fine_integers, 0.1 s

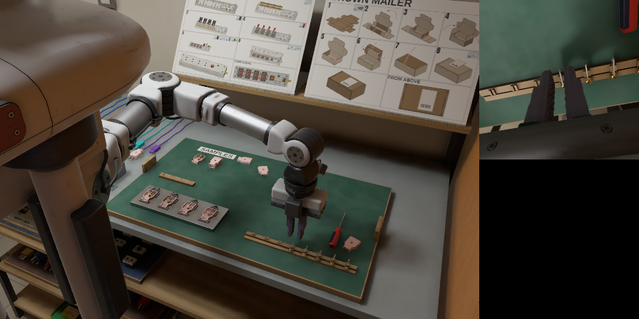R 564 -289 860, 0 0 -100, 0 -100 0, 12. Base. Camera -130 -481 1505, 76 37 -54, 43 -90 0
56377,-28891,86008,-31390,31,59,1236,0,0,0

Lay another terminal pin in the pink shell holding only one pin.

56377,-28890,85108,-31395,38,52,1236,-17,9,0
